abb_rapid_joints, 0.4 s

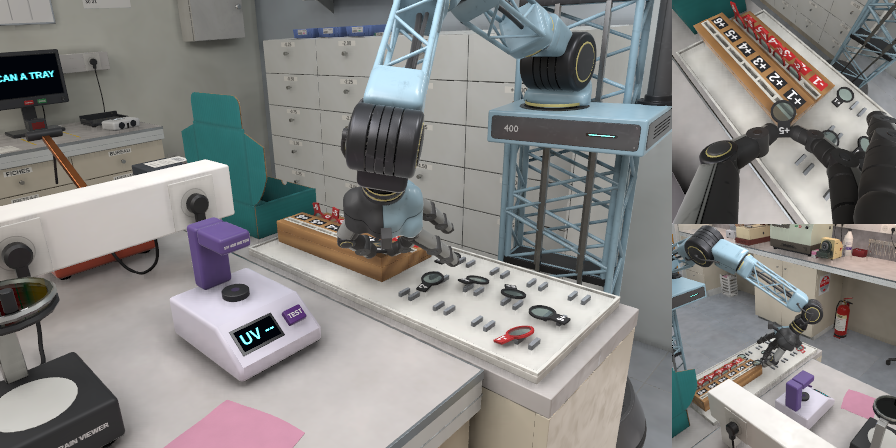R joints 8 63 28 65 -40 97 -105, 777 -12 84, -49 -40 -77, -64 77 1, 13, tips 0 -19 175, 30 111 168, 0 18 177, -30 112 167. Torso joints 597. Camera 1427 468 430, -70 -62 -35, -65 76 -5
MoveAbsJ [7.5,63.5,28.3,64.6,-40.3,96.8,-105.4], vmax, fine, tool0;
g_MoveTo 13.1;
Set_thumb [0.0,-18.8,175.1];
Set_index [30.3,111.5,167.5];
Set_middle [0.0,17.6,177.3];
Set_ring [-30.3,111.6,167.4];
Set_torso [596.6];

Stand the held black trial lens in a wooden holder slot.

MoveAbsJ [19.8,50.0,32.3,85.1,-39.1,71.5,-94.1], vmax, fine, tool0;
g_MoveTo 0.5;
Set_thumb [0.0,-11.9,173.2];
Set_index [30.3,99.1,175.1];
Set_middle [0.0,7.3,173.6];
Set_ring [-30.3,99.3,175.0];
